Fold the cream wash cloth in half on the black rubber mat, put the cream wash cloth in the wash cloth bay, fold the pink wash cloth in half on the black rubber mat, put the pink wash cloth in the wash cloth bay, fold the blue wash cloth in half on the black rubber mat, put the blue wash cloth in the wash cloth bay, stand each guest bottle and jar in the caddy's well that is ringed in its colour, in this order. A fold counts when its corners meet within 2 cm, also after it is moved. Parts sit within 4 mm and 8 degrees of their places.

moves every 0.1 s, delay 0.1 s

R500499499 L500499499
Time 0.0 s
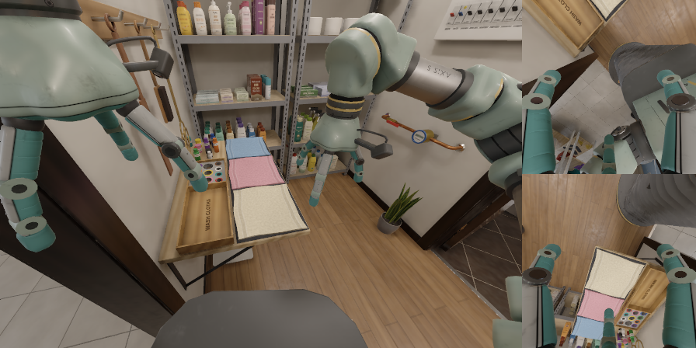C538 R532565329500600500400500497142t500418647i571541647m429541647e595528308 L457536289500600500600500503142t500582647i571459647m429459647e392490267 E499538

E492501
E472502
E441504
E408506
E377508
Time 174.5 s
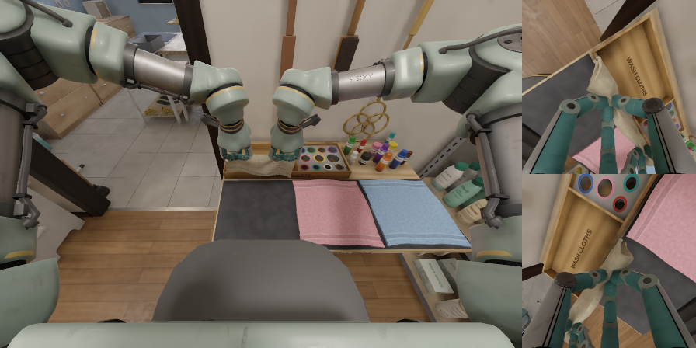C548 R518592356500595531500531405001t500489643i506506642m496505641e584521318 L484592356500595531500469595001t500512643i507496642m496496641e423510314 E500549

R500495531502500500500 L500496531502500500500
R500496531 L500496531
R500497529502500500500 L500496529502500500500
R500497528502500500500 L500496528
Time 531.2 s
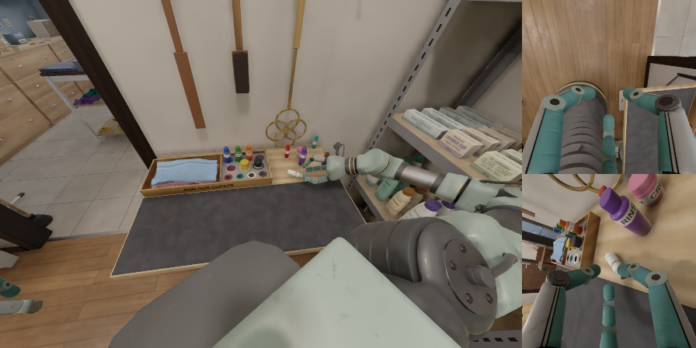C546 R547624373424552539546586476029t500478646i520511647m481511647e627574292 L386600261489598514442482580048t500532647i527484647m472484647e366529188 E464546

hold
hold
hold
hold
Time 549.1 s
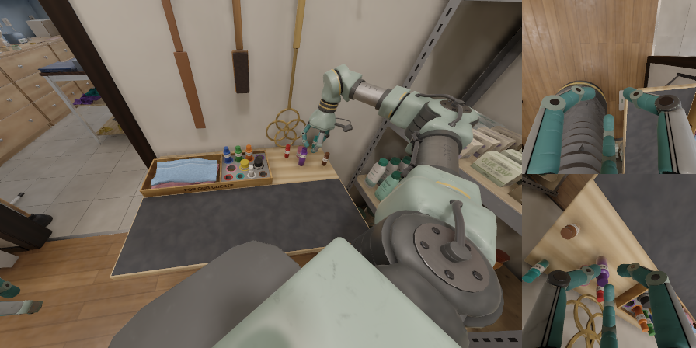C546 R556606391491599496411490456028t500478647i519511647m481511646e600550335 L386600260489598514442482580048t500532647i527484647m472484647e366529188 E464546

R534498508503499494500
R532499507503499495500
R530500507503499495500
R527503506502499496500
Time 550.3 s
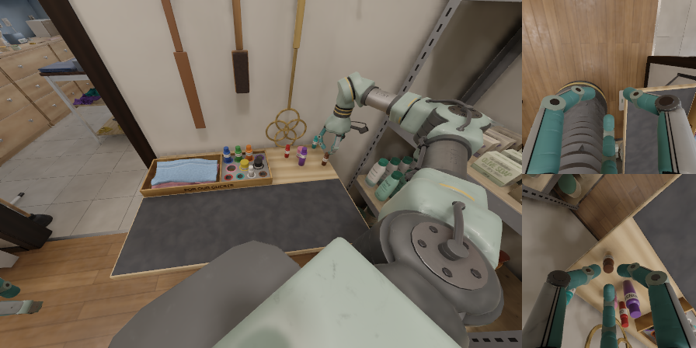C546 R573612396500600500411500454028t500478647i519511647m481511646e603552332 L386600260489598514442482580048t500532647i527484647m472484647e366529188 E464546

hold
R500501500
R501504500
R501507500
R501508500
R500509499
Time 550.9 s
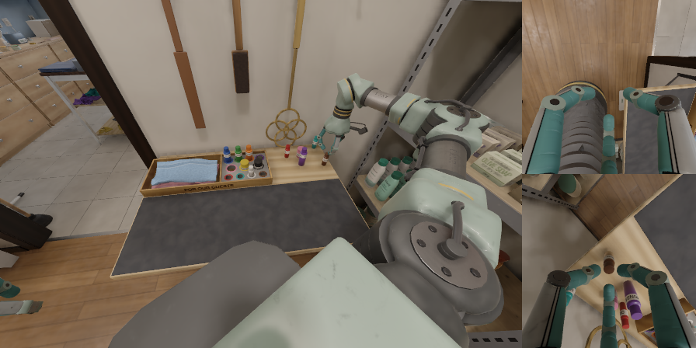C546 R573614396500600500411500454028t500478647i519511647m481511646e603552332 L386600261489598514442482580048t500532647i527484647m472484647e366529188 E464546

R500510499
R500511498
R500512499
R500511499
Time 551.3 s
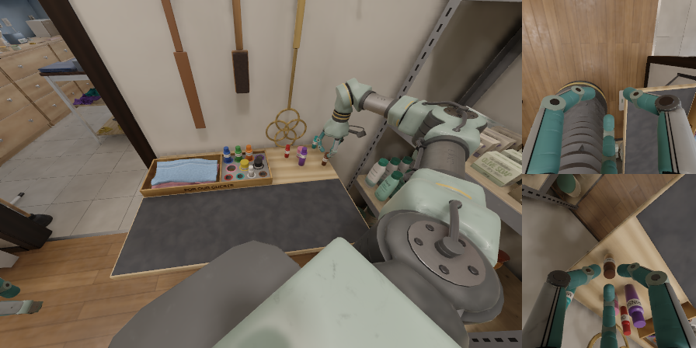C546 R573617396500600500411500454028t500478647i519511647m481511646e603553332 L386600260489598514442482580048t500532647i527484647m472484647e366529188 E464546

R500509499
hold
hold
hold
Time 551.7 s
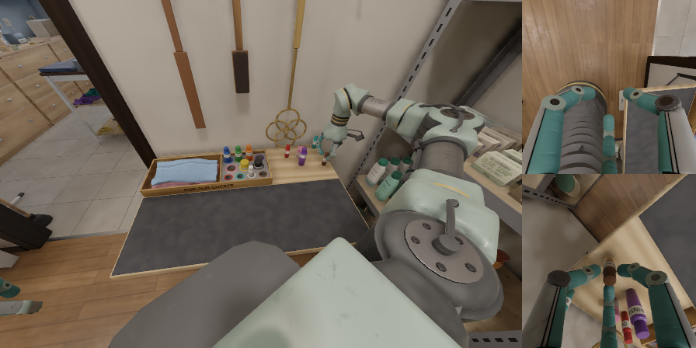C546 R573620396500600500411500454028t500478647i519511647m481511646e603554333 L386600260489598514442482580048t500532647i527484647m472484647e366529188 E464546

Rt500504500i496498500m503498500
Rt500505500
Rt500505500i496498500m504498500
Rt500505500i496497500m504498500
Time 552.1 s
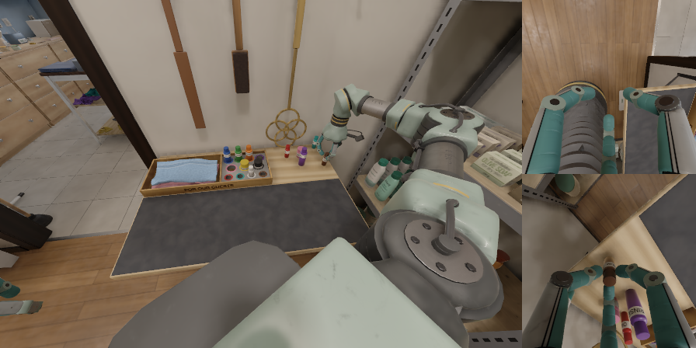C546 R573621396500600500411500454021t500482647i516509647m483509646e603554333 L386600260489598514442482580048t500532647i527484647m472484647e366529188 E464546

Rt500505500i496497500m504498500
Rt500505500i495497500m504498500
Rt500501499i498499499m501500499
R500499499t500504498i494497497m505497498
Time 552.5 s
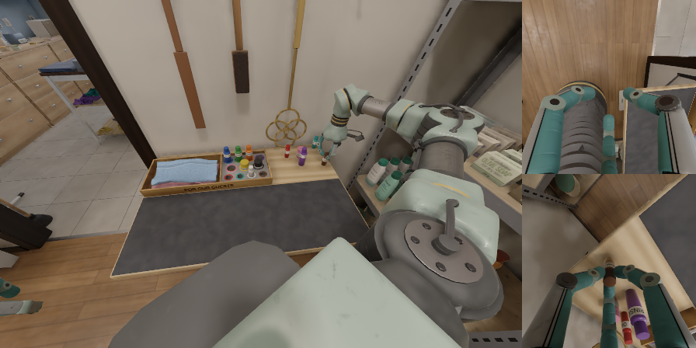C546 R573620396500600500411500454016t500485647i514508648m486509647e603554333 L386600260489598514442482580048t500532647i527484647m472484647e366529188 E464546

Rt500507496i490494494m509495495
Rt500509495i489493493m511493494
hold
Rt500508496
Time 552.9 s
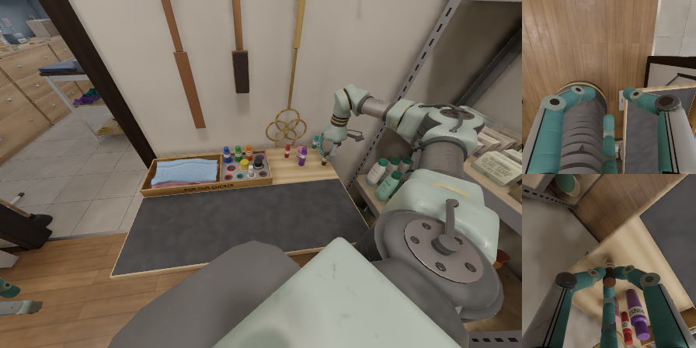C546 R573621396500600500411500454014t500486646i512508646m486507646e603554333 L386600260489598514442482580048t500532647i527484647m472484647e366529188 E464546

Rm510495495
Ri491494495
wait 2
R500494499
R500490499
R500485499
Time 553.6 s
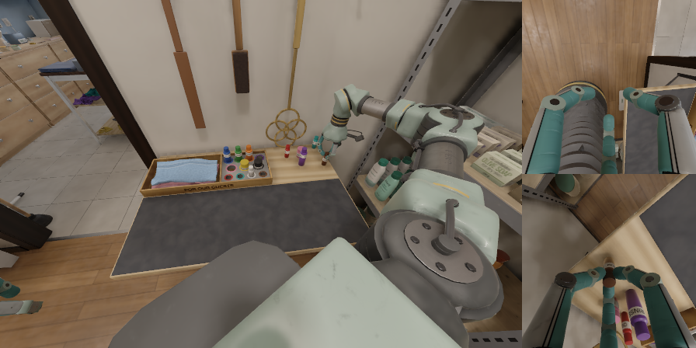C546 R573620396500600500411500454014t500486646i512508646m486507646e603554333 L386600260489598514442482580048t500532647i527484647m472484647e366529188 E464546

R500482499
R499480498
R499478498
R498476498e498492502 Le500500502
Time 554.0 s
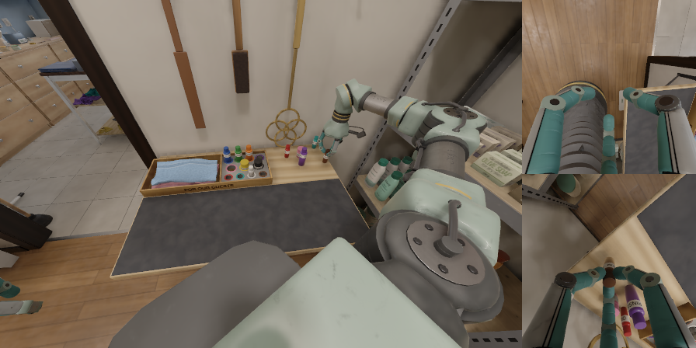C546 R573615396500600500411500454014t500486646i512508646m486507646e603553332 L386600260489598514442482580048t500532647i527484647m472484647e366529188 E464546

R496475498
R492475497
R487475495i491493495m511495495
R482477493
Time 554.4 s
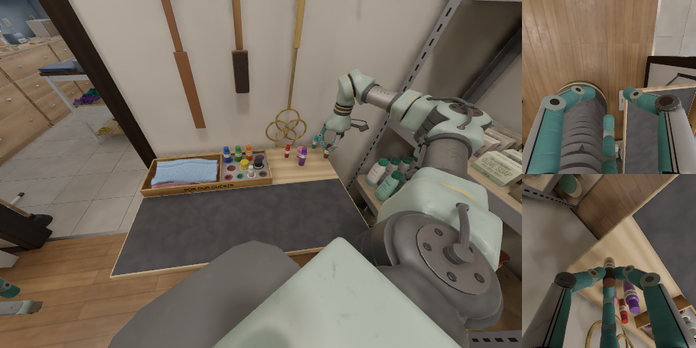C546 R569605391500600500411500454014t500486646i512508646m486507646e601547328 L385597254489598514442482579048t500532647i527484647m472484647e366526181 E464546

R477480492
R473485490
R470488490
R468492489
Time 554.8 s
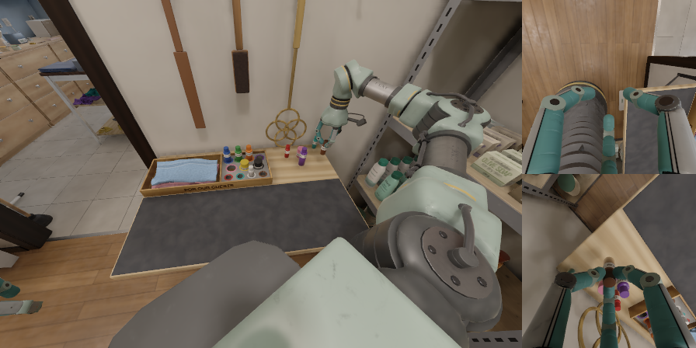C546 R562600389500600500411500454014t500486646i513507646m487508646e600546329 L385597254489598514442482579048t500532647i527484647m472484647e366526181 E464546

R467495489
R466497488
R465498488
R465498488
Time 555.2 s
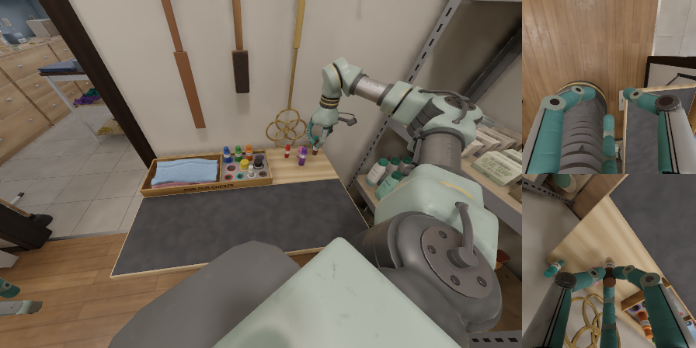C546 R552598386500600500411500454014t500486646i513507646m487508646e596546332 L385597254489598514442482579048t500532647i527484647m472484647e366526181 E464546

R465499487
R464498487
R464498488
R464498488
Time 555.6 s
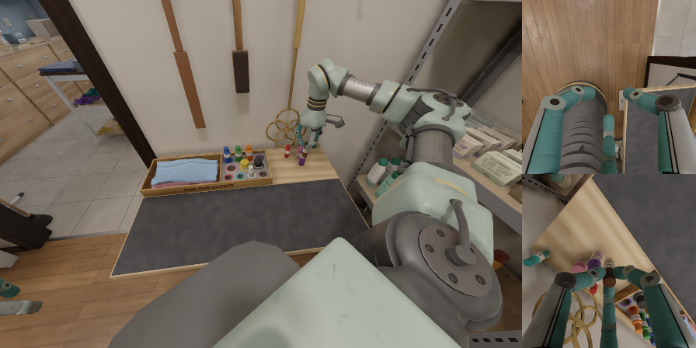C546 R541599382500600500411500454014t500486646i513507646m487508646e592545335 L385597254489598514442482579048t500532647i527484647m472484647e366526181 E464546

R464499488e479495513
R464499488
R465498488
R465498488
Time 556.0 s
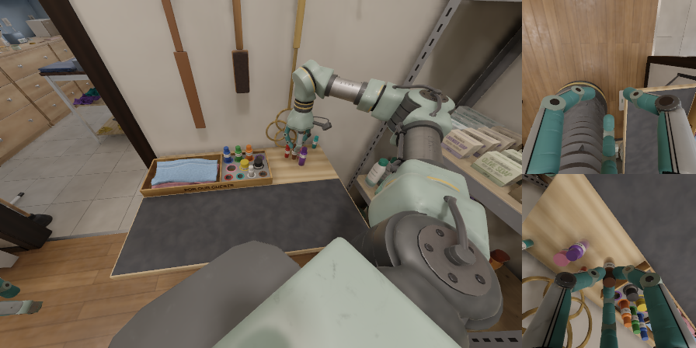C546 R529599379500600500411500454014t500486646i513507646m487508646e586544339 L385597254489598514442482579048t500532647i527484647m472484647e366526181 E464546

R466498488
R466498488
R467499489
R469499489
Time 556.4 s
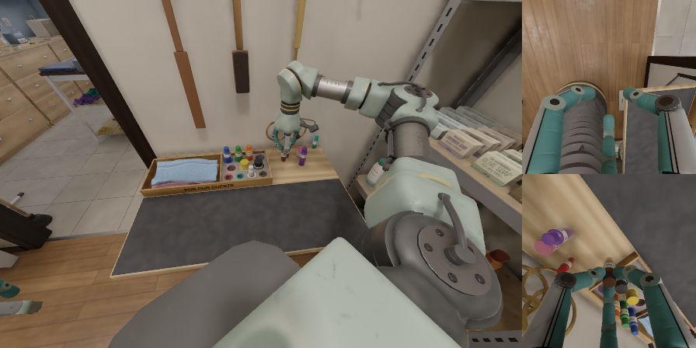C546 R519598375500600500411500454014t500486646i513507646m487508646e580544342 L385597254489598514442482579048t500532647i527484647m472484647e366526181 E464546

R470500490
R471502490
R473505491
R476509492
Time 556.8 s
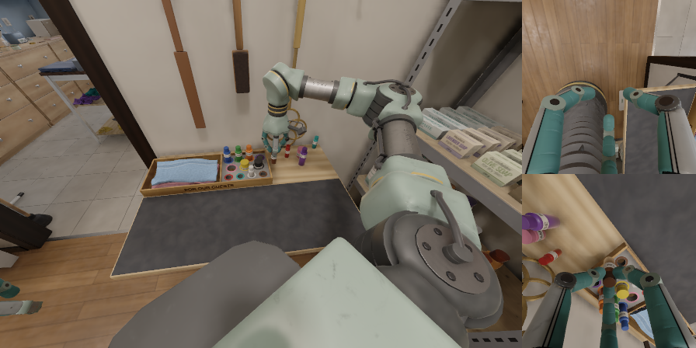C546 R509599372500600500411500454014t500486646i513507646m487508646e573544345 L385597254489598514442482579048t500532647i527484647m472484647e366526181 E464546

R479512493
R484515494
R488516495i491492495m511495494
R493517496
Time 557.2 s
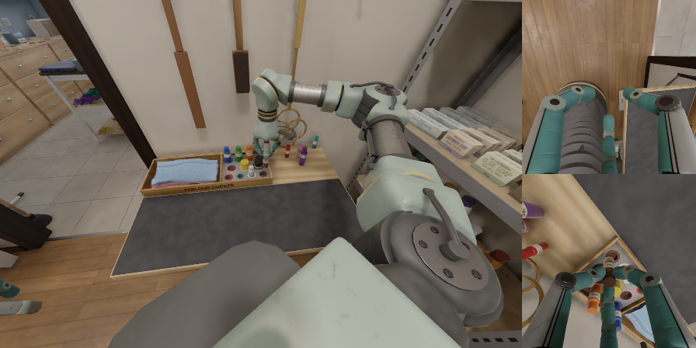C546 R503603370500600500411500454014t500486646i513507646m487508646e569546346 L385597254489598514442482579048t500532647i527484647m472484647e366526181 E464546

R496516497
R498515498
R499512499
R500508499
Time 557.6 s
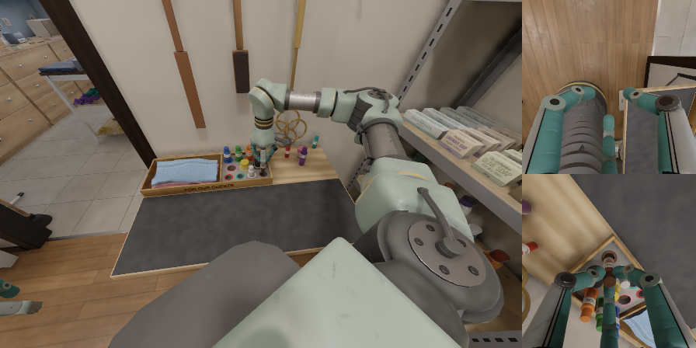C546 R501609370500600500411500454014t500486646i514507646m487508646e568549347 L385597254489598514442482579048t500532647i527484647m472484647e366526181 E464546

hold
hold
hold
hold
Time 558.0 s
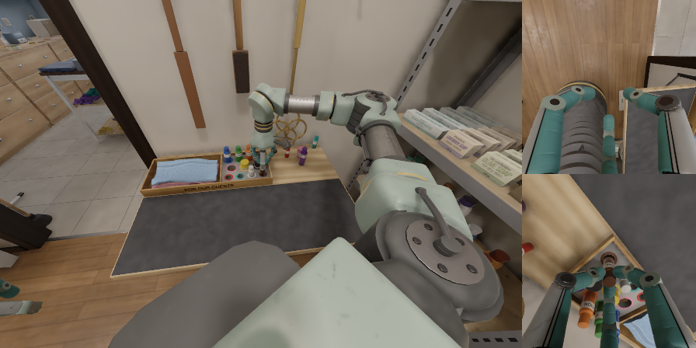C546 R501610370500600500411500454014t500486646i514507646m487508646e568550347 L385597254489598514442482579048t500532647i527484647m472484647e366526181 E464546

R502499499
R502499498
R502500498
hold
R501501499i489494494m509494495
R501502499
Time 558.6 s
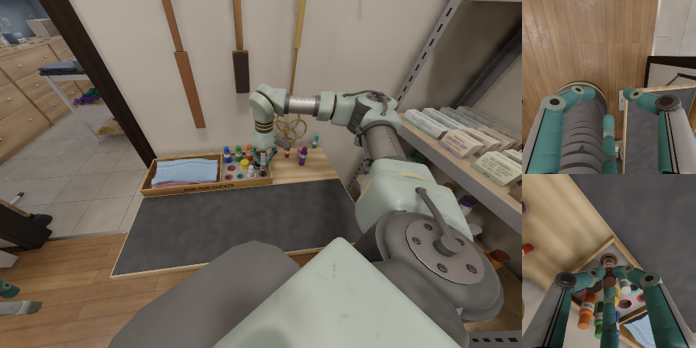C546 R501611369500600500411500454014t500486646i514507646m487508646e568550347 L385597254489598514442482579048t500532647i527484647m472484647e366526181 E464546

R501503499
R501504499
R500505500
R500506500
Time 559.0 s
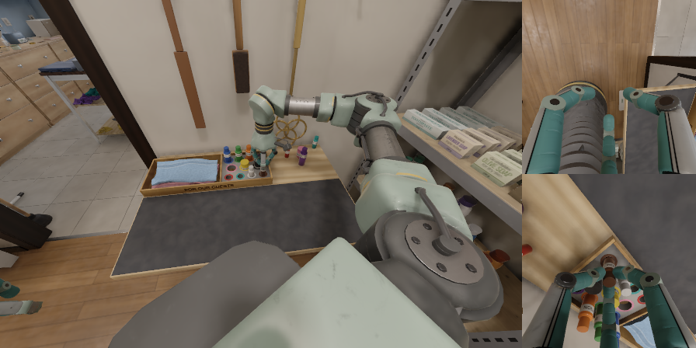C546 R501612369500600500411500454014t500486646i513507646m487507646e568551347 L385597254489598514442482579048t500532647i527484647m472484647e366526181 E464546

R500507500
R500507499
R501507499
R501505499
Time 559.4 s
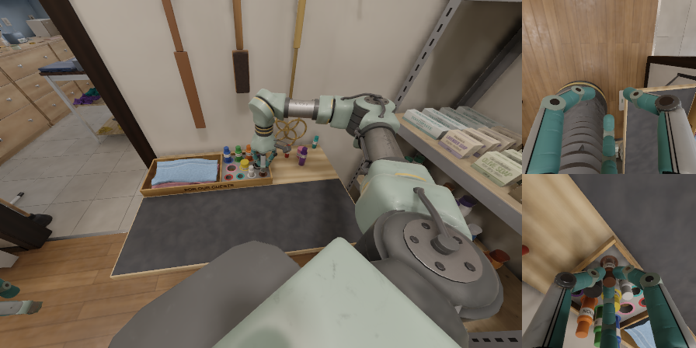C546 R501615370500600500411500454014t500486646i513507646m487507646e568552347 L385597254489598514442482579048t500532647i527484647m472484647e366526181 E464546

R501504499
hold
R500501499
hold
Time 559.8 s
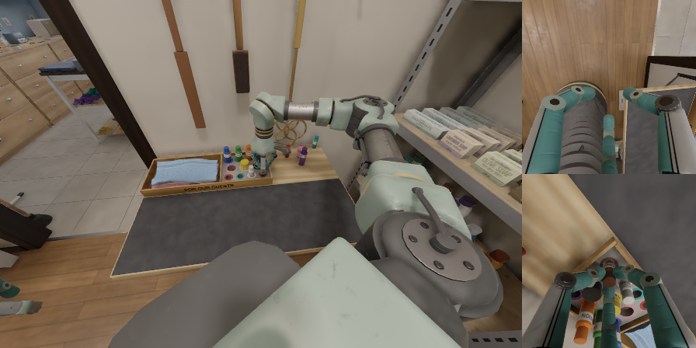C546 R501616370500600500411500454014t500486646i513507646m487507646e568553347 L385597254489598514442482579048t500532647i527484647m472484647e366526181 E464546

hold
hold
Rt500506498i493494496m508496496
Rt500502499i497498499m503498499
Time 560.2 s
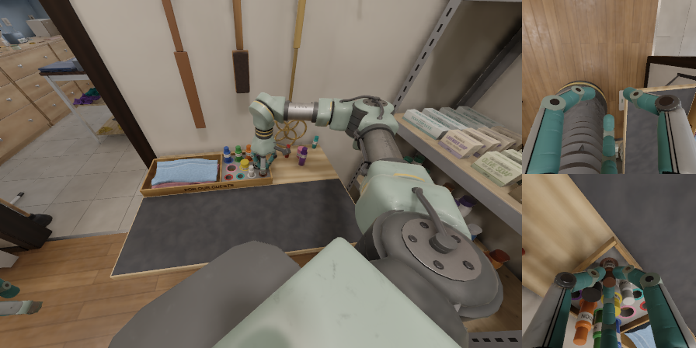C546 R501616370500600500411500454014t500486646i513507646m487507646e568553347 L385597254489598514442482579048t500532647i527484647m472484647e366526181 E464546

Rt500499500i501500500m499500500
Rt500498500i502501500m498501500
Rt500497500i503502500m497502500
Rt500496500i503502500m497502500
Ri503502500
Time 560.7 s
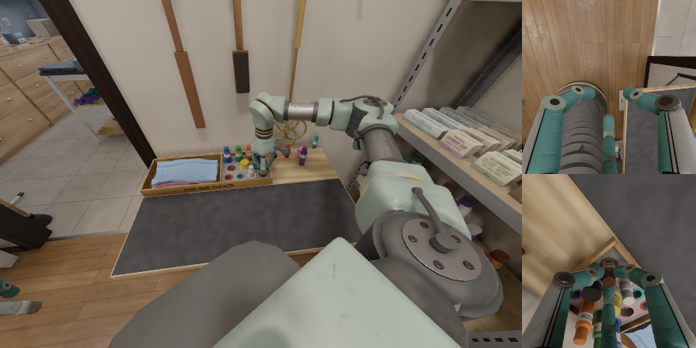C546 R501616370500600500411500454019t500482646i516508647m484509646e568553347 L385597254489598514442482579048t500532647i527484647m472484647e366526181 E464546

Rt500497500
Ri502502500m499501500
hold
Rt500499500i501501500
hold
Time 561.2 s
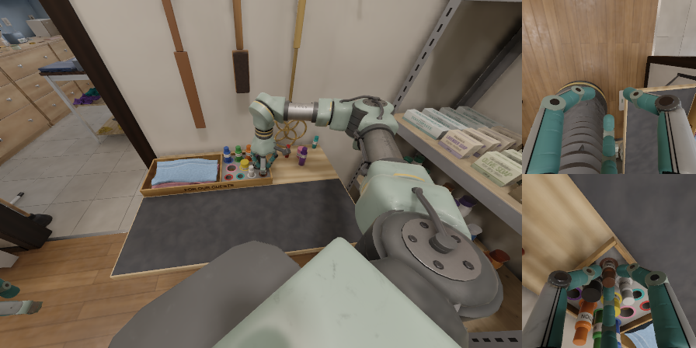C546 R501616370500600500411500454027t500478647i519511647m481511646e568553347 L385597254489598514442482579048t500532647i527484647m472484647e366526181 E464546

Rm499501500
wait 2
R501493499
R501487499
R501480499
R502476500
R506473502500501500500
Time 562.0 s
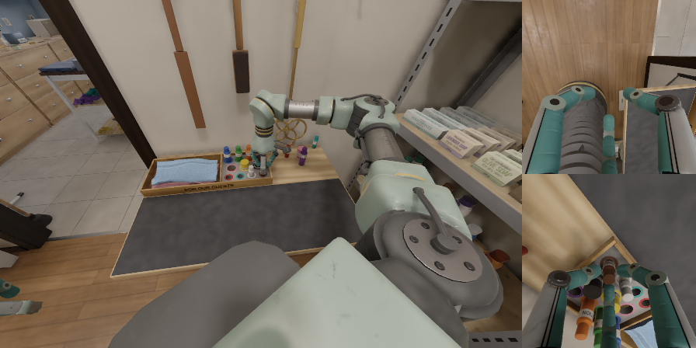C546 R501613370500600500411500454027t500478647i519511647m481511646e568551347 L385597254489598514442482579048t500532647i527484647m472484647e366526181 E464546

R512472505
R521475509501503500500
R528480512501503500500
R534488515502504500500
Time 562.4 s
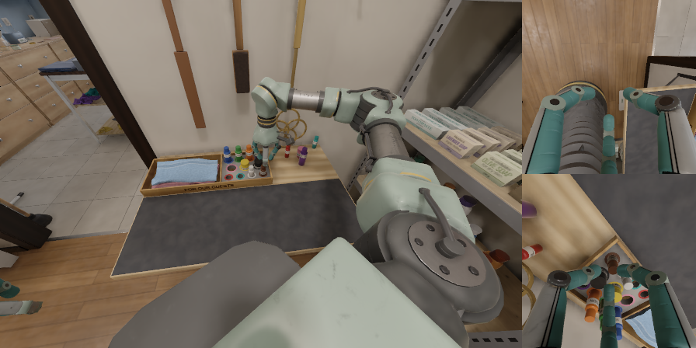C546 R505605372500600501411500455027t500478647i519511647m481511646e572547345 L385597254489598514442482579048t500532647i527484647m472484647e366526181 E464546

R537493517502504500500
R539497518502504500500
R540498519502505500500
R540498519502505500500
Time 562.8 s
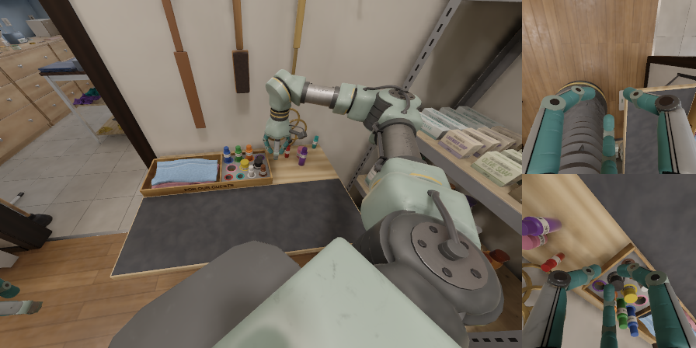C546 R516603377500600503409501459027t500478647i519511647m481511646e580547342 L385597254489598514442482579048t500532647i527484647m472484647e366526181 E464546

R540498519502505500500t500499500i501500500
R539499518502504501500
R538499517502504501500
R536499516502504500500
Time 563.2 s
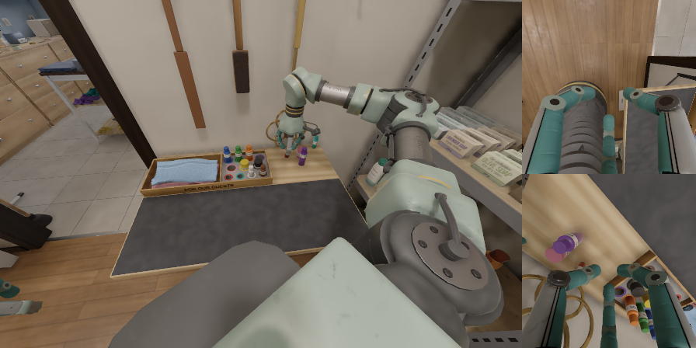C546 R529603384499600504407501464028t500478647i519511647m481511646e587547338 L385597254489598514442482579048t500532647i527484647m472484647e366526181 E464546

R533498515502504500500
R530498514
R527498512501503500500
R523498510501503500500
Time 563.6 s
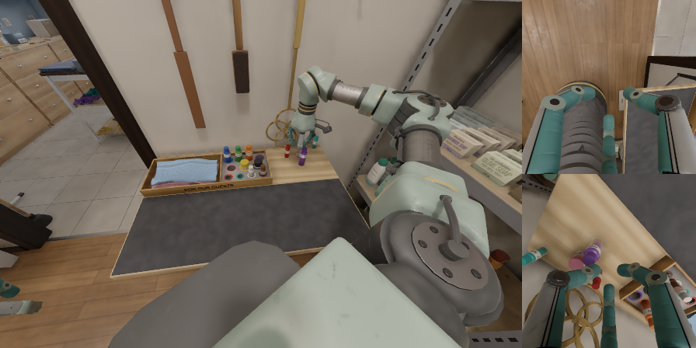C546 R539603389499600506405501467029t500477647i520511647m481511646e591547336 L385597254489598514442482579048t500532647i527484647m472484647e366526181 E464546

R519499508
R512499505
hold
hold
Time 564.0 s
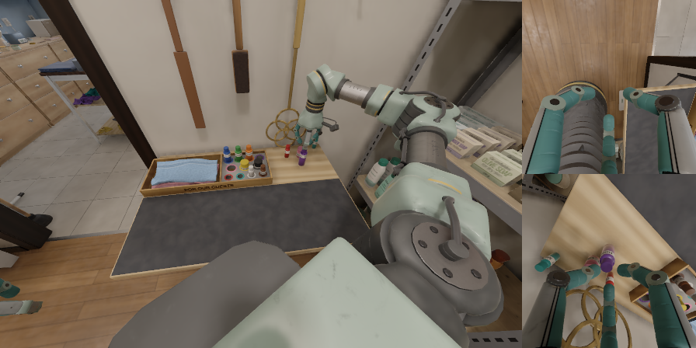C546 R545603392499600507405501470029t500477647i520511647m481511646e592548335 L385597254489598514442482579048t500532647i527484647m472484647e366526181 E464546

hold
hold
R501501500
R501504500
R501506500
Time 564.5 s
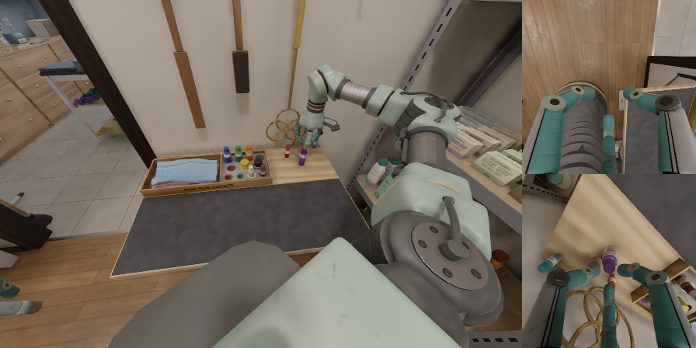C546 R545604392499600507405501470029t500477647i520511647m481511646e592548335 L385597254489598514442482579048t500532647i527484647m472484647e366526181 E464546

R500507500
R500509499
R500510499
R500512499
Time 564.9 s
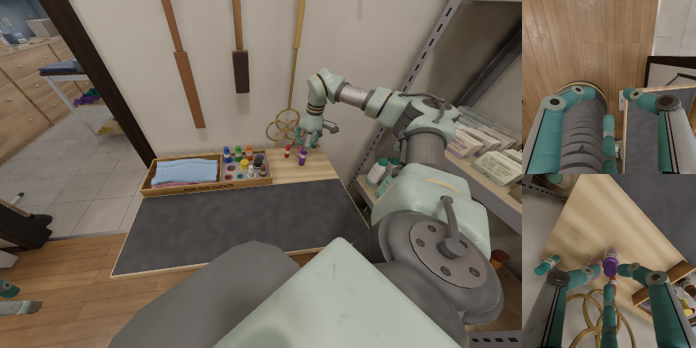C546 R545607392499600507405501470029t500477647i520511647m481511646e592549335 L385597254489598514442482579048t500532647i527484647m472484647e366526181 E464546

R500512499
R500511499
R500508499
R500505499
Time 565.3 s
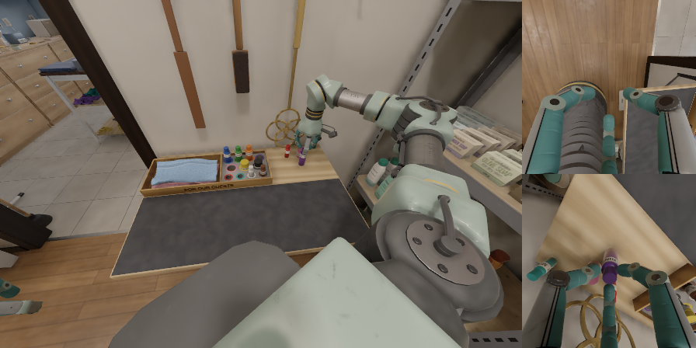C546 R545611392499600507405501470029t500477647i520511647m481511646e592550335 L385597254489598514442482579048t500532647i527484647m472484647e366526181 E464546

hold
hold
Rt500504500i496498500m503498500
Rt500505500
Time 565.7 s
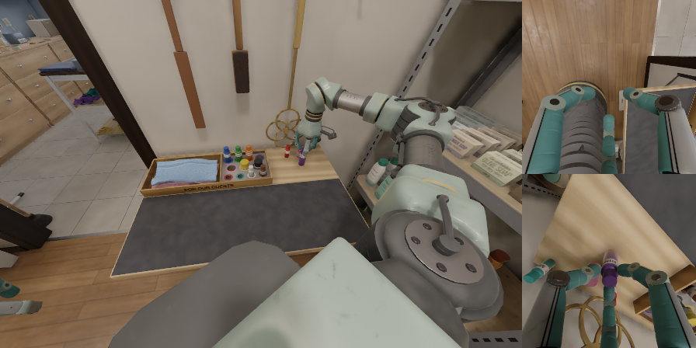C546 R545612392499600507405501470028t500478647i519511647m481511646e592550335 L385597254489598514442482579048t500532647i527484647m472484647e366526181 E464546

Rt500505500i495498500
Rt500505500i495498500m503498500
Rt500505500i495497500m503498500
Rt500501500i500499500m503498501
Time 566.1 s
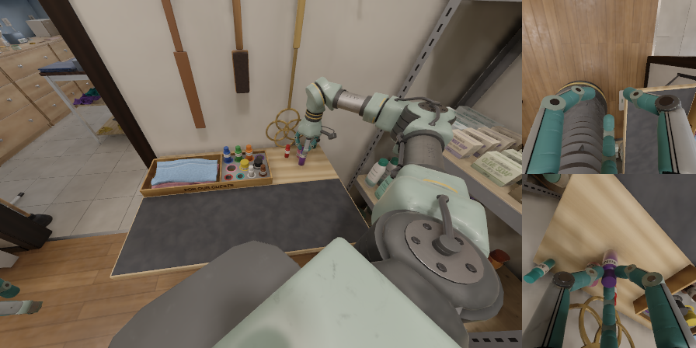C546 R545612392499600507405501470018t500484647i515509648m484509647e592550335 L385597254489598514442482579048t500532647i527484647m472484647e366526181 E464546

Rt500502499i497498498m502499499
Rt500505497i492495495m506496496
Rt500508496i489494494m509495495
Rt500507497i491495496m507496496
Ri492495496
